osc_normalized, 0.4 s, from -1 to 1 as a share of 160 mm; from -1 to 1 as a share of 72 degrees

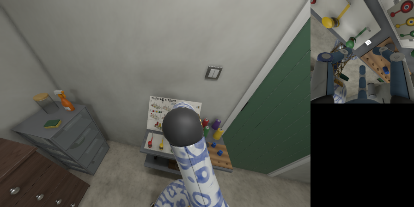R 439 127 126, -2 0 -100, 42 -91 -1, 58, tips 0 -37 147, 32 19 147, -31 19 146. Base. Camera 21 176 785, 73 23 -65, 30 -95 0

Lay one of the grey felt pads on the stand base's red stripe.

[0.266, -0.286, -0.026, 0.010, 0.002, 0.566, 0.18, 0.000, 0.000, 0.000, 0.000, 0.000, 0.000, 0.000, 0.000, 0.000, 0.000, 0.000, 0.000]
